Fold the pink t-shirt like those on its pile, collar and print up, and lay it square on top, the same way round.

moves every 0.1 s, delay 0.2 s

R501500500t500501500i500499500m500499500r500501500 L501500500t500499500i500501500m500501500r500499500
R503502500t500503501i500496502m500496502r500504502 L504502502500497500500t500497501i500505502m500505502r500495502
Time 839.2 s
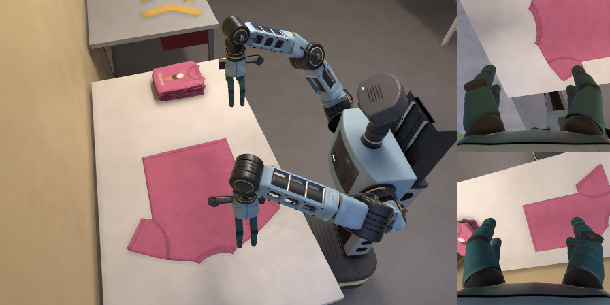C552 R503683463500600500509500400112t519434631i519566631m481566631r481434631e566666485 L508701348500600500490500600112t519566631i519434631m481434631r481566631e579671335

R506506500500499500500t500507502i500490503m500490503r500510503 L508505504500494500500t500493502i500510503m500510503r500490503e503502492
R510510500500498500500t500503501i500496501m500496501r500504501e507498518 L512507507500490500500t500497501i500505502m500505502r500495502e506504486
R512512500500497500500t500508502i500487503m500487503r500513503e506500523 L514509508500487500500t500492502i500513503m500513503r500487503e506506483
R513514500500497500500t500499499i500503499m500503499r500497499e504502525 L515510509500486500500t500501499i500498499m500498499r500502499e508504485
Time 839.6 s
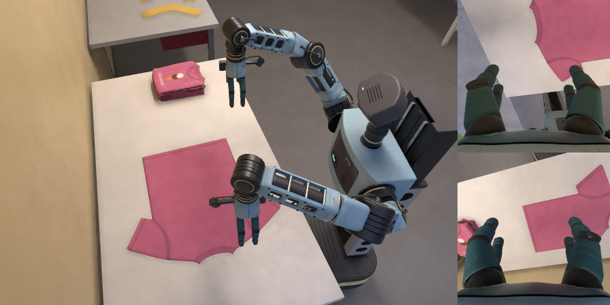C552 R504685462500600500510500401105t519439633i519560633m481560633r481440633e566665487 L509702349500600500486500599105t519561632i519440633m481440633r481560633e580671334

R512515500500497500500t500507501i500490502m500490502r500510502e503504524 L516511509500485500500t500492502i500512502m500512502r500488502e509503486
R513516499499497500500t500499498i500504497m500504497r500496497e502506524 L517511510500484500500t500500498i500496497m500496497r500504497e510502487
R514516499499497500500t500500498e501508524 L518512510500483500500e509503487
R516517499499496500500t500500498i500504497m500504497r500496497e502508523 L519513510501482500500t500502498i500495497m500495497r500505497e508505486
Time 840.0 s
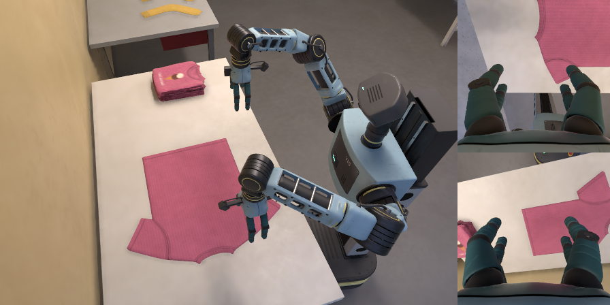C552 R507690462500600501514501401095t519443633i519554634m481554634r481446634e569665495 L514706352500600500469500595093t519556633i519447635m481447635r481553635e583672328

R516518499500496500500t500503499i500500498m500500498r500500498 L520514511501481500500t500498499i500500498m500500498r500500498e507508485
R516519499500496500500t500505500i500497499m500497499r500503499 L521514512501481499500t500496500i500502499m500502499r500498499e507507487
R516519499500496500500t500505500i500496500m500496500r500504500 L521515512500480499500t500496500i500504500m500504500r500496500e507506488
R517520499500496499500t500505500i500495500m500495500r500505500 L522515512500479499500t500496500i500504500m500504500r500495500e506506488
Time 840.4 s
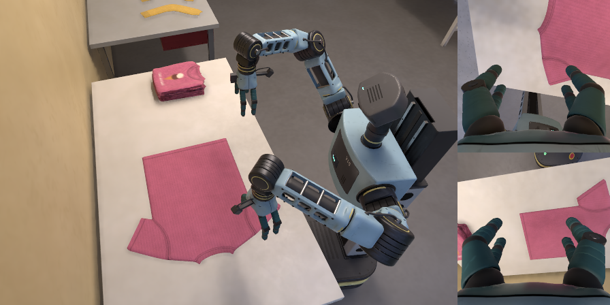C552 R512696462499600500518500402096t519445631i519557631m481557631r481443631e570668504 L520710356499600500449500586096t519556631i519443631m481443631r481557631e587673323

R517521499500496499500t500505500i500495500m500495500r500505500e500510519 L522516512500479500500t500496500i500505500m500505500e505509487
R517521499500496499500t500505500i500495500m500495500r500505500e498513519 L522516513500479500500t500496500i500504500m500504500r500496500e505508488
R517521499499496500500t500505500i500495500m500495500r500505500 L522516513500478500500t500496500i500505500m500505500r500494500e505507490
R517521499499495500500t500505500i500495500m500495500r500505500 L523516513500478499500t500496500i500505500m500505500r500495500e506505492
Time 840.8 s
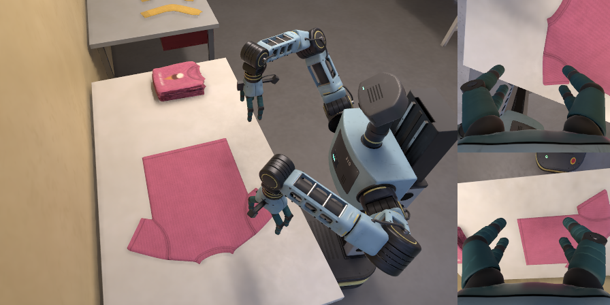C552 R518704461500600501523501403084t519451631i519552631m481552631r481448631e573669510 L528716360500600500429500570087t519551631i519448631m481448631r481552631e590676318

R518522499500495500500t500505500i500494500m500494500r500506500 L523516513501478499500t500496500i500506500m500506500r500495500e505505492
R518521499500496499500t500505500e501510514 L523516513501478499500t500496500r500495500e504507492
R518521498500496499500t500505500i500495500m500495500r500505500 L522516513500478500500t500494500i500506500m500506500r500494500e501509492
R517521498500496499500t500505500i500495500m500495500r500505500 L522516512500479500500e501508493
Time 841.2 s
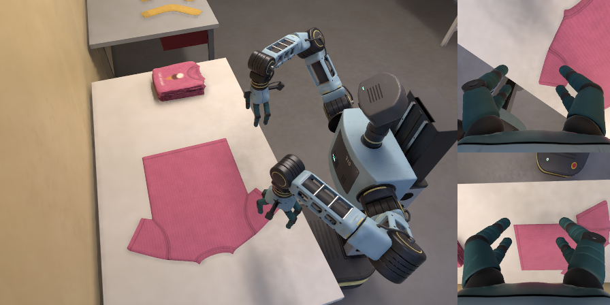C552 R523710461499600500528500404074t519456631i519547631m481547631r481453631e573673516 L535721364500600499414500551078t519547631i519453631m481453631r481547631e592678315

R517521499500496500500t500505500i500495500m500495500r500505500 L522516512500479500500t500495500i500506500m500506500r500494500
R516520499500496500500t500505500i500495500m500495500r500505500e499511512 L522515512501480499500t500495500
R516520499500496500500t500504500i500495500m500495500r500505500 L521515512501480499500t500495500i500505500m500505500r500495500e501505496
R515519499499496499500t500504500i500495500m500495500r500505500 L520514511500481499500t500495500i500505500m500505500r500495500e499506496
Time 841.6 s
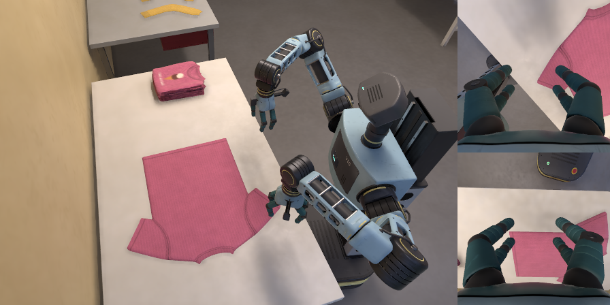C552 R530719460499600500533501406061t519463631i519541631m481541631r481459631e574676521 L543728369499600499403500524064t519540631i519459631m481459631r481540631e593680312

R515518499500496499500t500504500i500495500m500495500r500505500 L519514511500481500500t500495500i500505500m500505500r500495500
R515517499500496499500t500504500i500495500m500495500r500505500 L518513510500482500500t500495500i500505500m500505500r500495500
R514516499500497500500t500504500i500495500m500495500r500505500 L518512510500483500500t500495500i500505500m500505500r500495500
R513516499500497500500t500503500i500495500m500495500r500505500 L517512509500484499500t500495500i500505500m500505500r500495500
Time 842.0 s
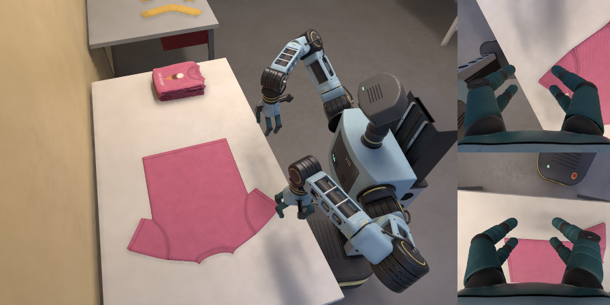C552 R535726460500600500538500407050t519468631i519535631m481535631r481465631e574680524 L550733373500600499400500501053t519534631i519465631m481465631r481535631e594681311

R512515499500497500500t500503500i500495500m500495500r500505500 L516511509500485499500t500495500i500505500m500505500r500495500e497503498
R511514499500497500500t500503500i500495500m500495500r500505500e498508506 L514510508501486500500t500496500i500505500m500505500r500495500
R510512499t500504499i500494499m500494499r500506499 L513509507501488500500t500495499i500507499m500507499r500493499
R508509499499498500500t500510498i500486497m500486497r500514497 L511507506500491500500t500490497i500515496m500515496r500485496
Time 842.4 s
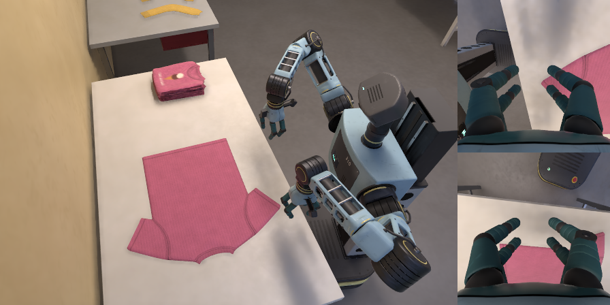C552 R539732460500600501541501409041t519472631i519530631m481530631r481470631e575682526 L555737376500600499402500481041t519528631i519470631m481470631r481530631e594681311

Rt500503499i500495499m500495499r500505499 Lt500501500i500501500m500501500r500499500
R503501500t500497501i500502501m500502501r500498501 L503501501500498500500t500503501
hold
hold
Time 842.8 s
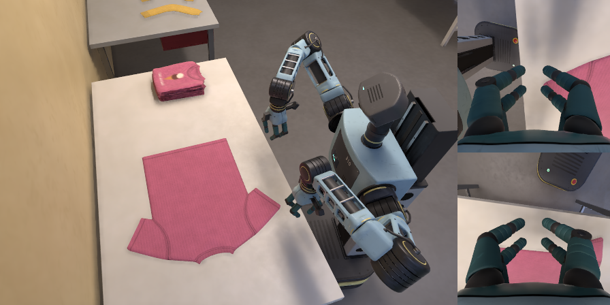C552 R541735459500600500543500410025t519479630i519520630m481520630r481480630e575684528 L558740378500600499404500471025t519521630i519480630m481480630r481520630e594681311

hold
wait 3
L502499500
hold
hold
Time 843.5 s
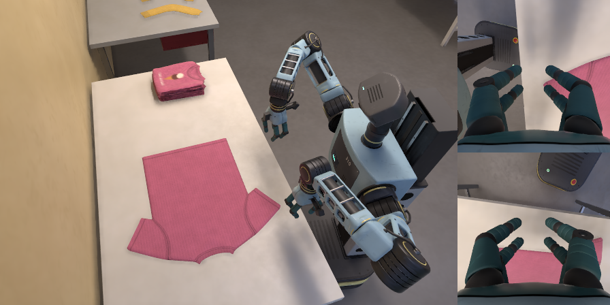C552 R541735459500600500543500410035t519474631i519526631m481526631r481475631e575684528 L558740378500600500404500471035t519526631i519474631m481474631r481526631e594681311

hold
B501499500
B507492500
R501499501 L500500501 B516480500
B525469500
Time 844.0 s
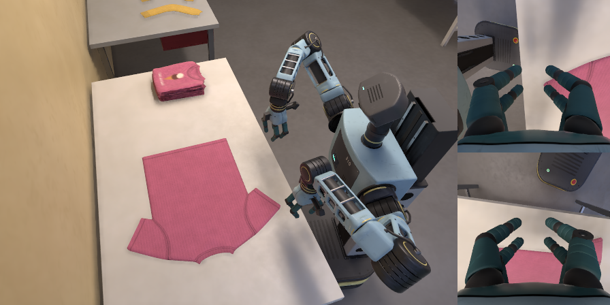C552 R541735459500600500543500410035t519474631i519526631m481526631r481475631e574684528 L559739378500600500404500471035t519526631i519474631m481474631r481526631e594681311

B531462500
B532461501
R501500499 B527466501
R503499497501500500500 B519476500
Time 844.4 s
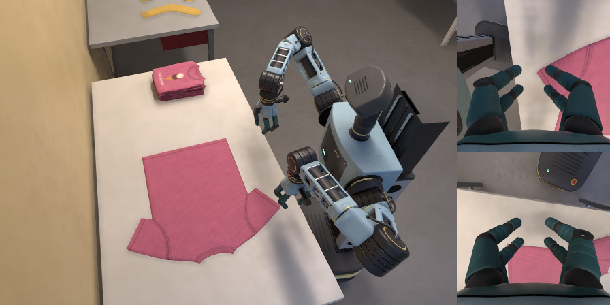C552 R531735470500600500543500410035t519474631i519526631m481526631r481475631e564684539 L548740389500600500404500471035t519526631i519474631m481474631r481526631e583681322

R505498497 B509488500
hold
hold
hold
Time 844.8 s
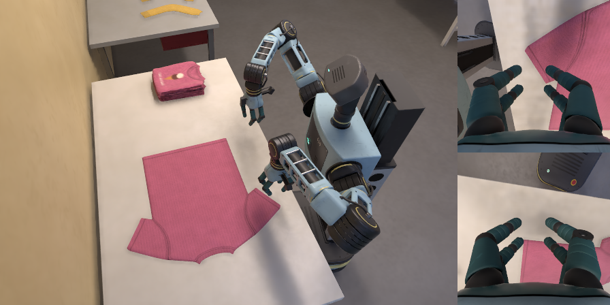C552 R521735481500600500543500410035t519474631i519526631m481526631r481474631e554684549 L538740400500600499404500471035t519526631i519474631m481474631r481526631e574681332

hold
hold
hold
hold
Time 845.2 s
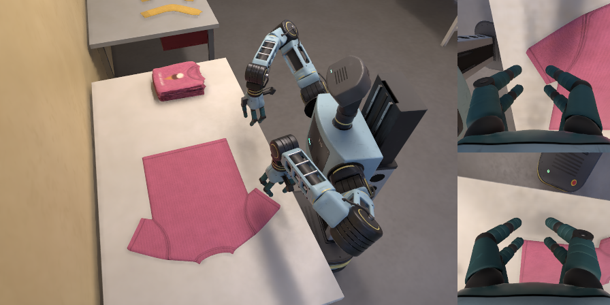C552 R521735480500600500543500410035t519474631i519526631m481526631r481474631e554684549 L539740399500600500404500471035t519526631i519474631m481474631r481526631e574681332

R498501498500496500500 L501501500
R495503498500492500500 L500502500
R492505497500488500500 L500504500
R491506496500486500500 L500504500
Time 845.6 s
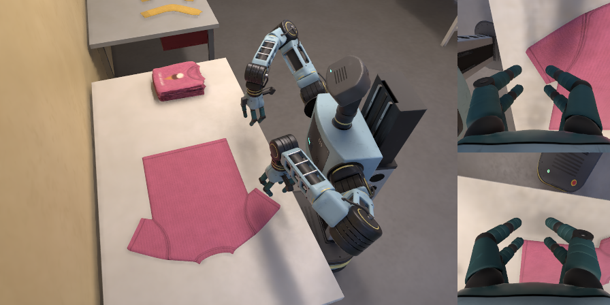C552 R521735480500600500544500410035t519474631i519526631m481526631r481474631e554684548 L538740399500600500404500471035t519526631i519474631m481474631r481526631e574681332

R490506495500485500500 L501504500
R489507495500484501500 L501504500
R488507495500483501500 L501505500
R488508494500481501500 L500506499
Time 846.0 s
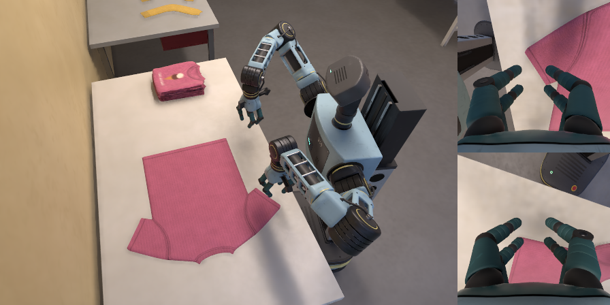C552 R518737478501600500558500419035t519474631i519526631m481526631r481474631e551685547 L538741399500600500404500471035t519526631i519474631m481474631r481526631e574681332

R487507494500481500500 L500506499
R486508494500480500500 L500506499
R486508494500480500500 L500506500
R485509494499479501500 L500506500
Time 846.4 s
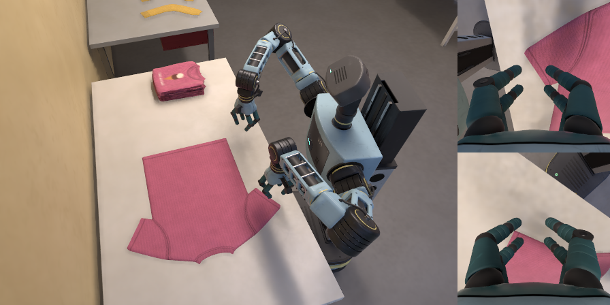C552 R513740476500600500575500433035t519474631i519526631m481526631r481474631e547685545 L538743399500600500404500471035t519526631i519474631m481474631r481526631e573682331

R485509493499478501500e490502492 L500506500
R485509493499478501500 L500506500
R485508493500479501500 L501506500
R486508494500479501500 L501506500
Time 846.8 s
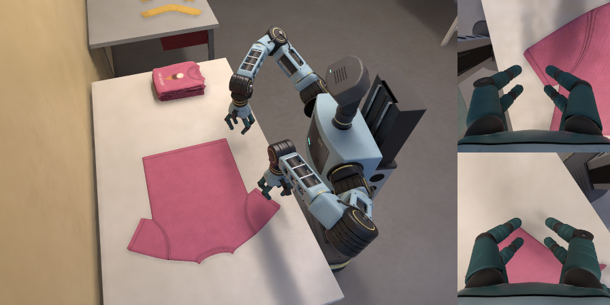C552 R508743474501600500589500454035t519474631i519526631m481526631r481474631e543687542 L538745399500600500404500471035t519526631i519474631m481474631r481526631e573683331

R486508494500479501500 L500506500
R486508494500479501500 L500506500
R486508494500480500500 L500506500
R487508495500481500500 L500506500
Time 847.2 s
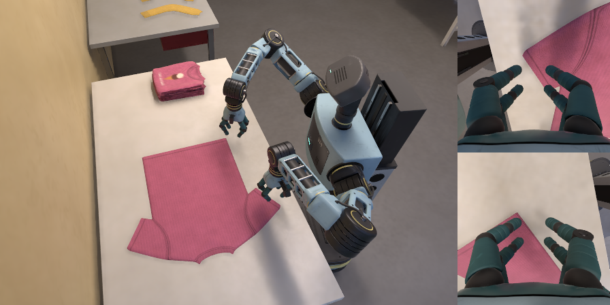C552 R502746472500600500598500479035t519474631i519526631m481526631r481474631e539688539 L537748399500600500404500471035t519526631i519474631m481474631r481526631e572683331

R488508495500482501500 L500505500
R489507495499483501500 L500505500
R489506495499484501500 L501504500
R489506495500485501500 L501504500
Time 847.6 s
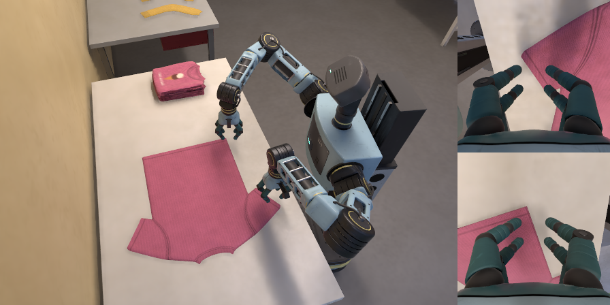C552 R498749470501600500600499500035t519474631i519526631m481526631r481474631e535690536 L537750399500600500404500471035t519526631i519474631m481474631r481526631e571684331

R490506496500486501500 L501504500
R492505497500488500500 L500504500
R495503498500492500500
hold
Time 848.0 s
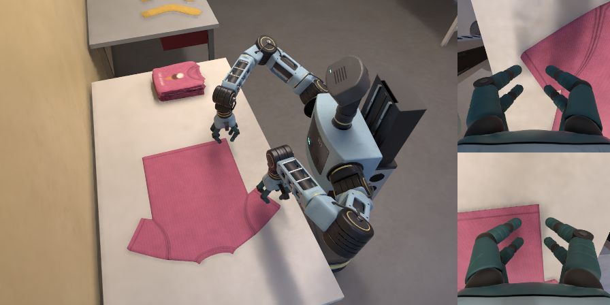C552 R493751468500600500598500522035t519474631i519526631m481526631r481474631e533692533 L537752398500600500404500471035t519526631i519474631m481474631r481526631e571684331

hold
hold
R501502501 L500503499
R500506501 L499506498501500500500
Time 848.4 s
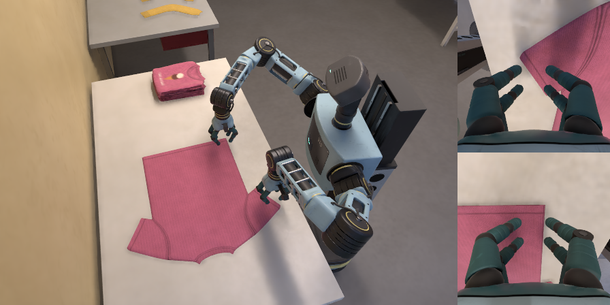C552 R491752467500600500596500529035t519474631i519526631m481526631r481474631e532693532 L537752398500600500404500471035t519526631i519474631m481474631r481526631e570684331

R499510501500500501500 L498510496
R499512501 L498512496
R499512501e499501499 L498512496
R499510501 L498510497
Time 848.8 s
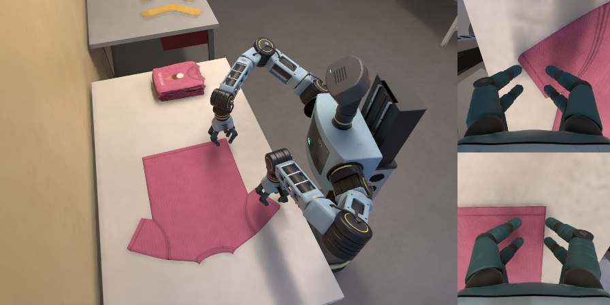C552 R491755468500600500596500529035t519474631i519526631m481526631r481474631e531694532 L536755398500600501404500471035t519526631i519474631m481474631r481526631e570685330

R500506501 L499506498
hold
hold
hold
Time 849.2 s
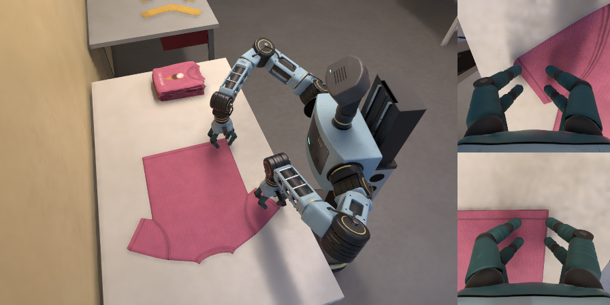C552 R490758468499600500596500529035t519474631i519526631m481526631r481474631e531694532 L535758396500600501404500471035t519526631i519474631m481474631r481526631e569687330

hold
R501500500 L500501500
R501502500 L500502500
R501503500 L501502500
R501503500 L501502500
R501502500 L501502500
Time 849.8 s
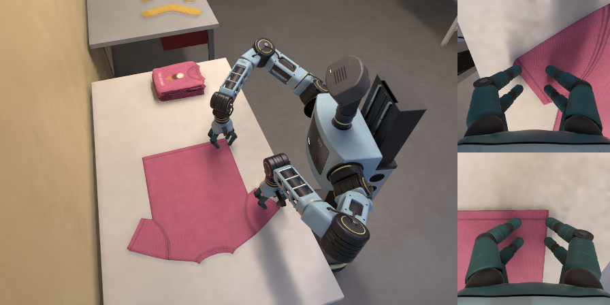C552 R490758468499600500596501529035t519474631i519526631m481526631r481474631e531694532 L535759396500600501404500471035t519526631i519474631m481474631r481526631e569687330

R501502500 L501503500
R501502500 L501503500
R501503500 L501503500
R501503500 L501503501
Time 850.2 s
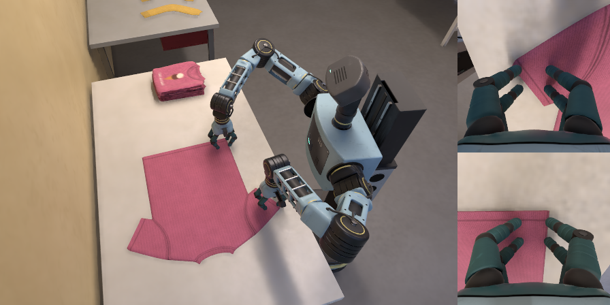C552 R490759468499600500596501529035t519474631i519526631m481526631r481474631e531695532 L535759396500600501404500471035t519526631i519474631m481474631r481526631e569687330

R501503500
R501502501 L501502500
R501502501 L501502500
L501502500
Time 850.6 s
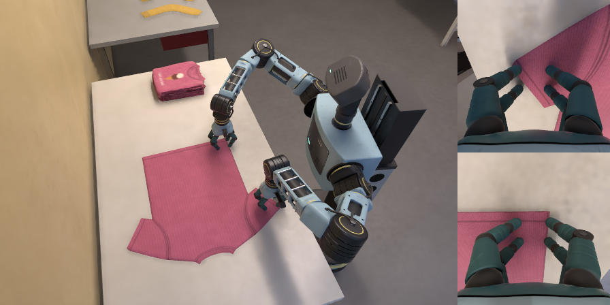C552 R491761468499600500596500529035t519474631i519526631m481526631r481474631e531695532 L535761397500600501404500471035t519526631i519474631m481474631r481526631e568688330

hold
R500501500
Lt500501500
hold
Rr500499500
hold
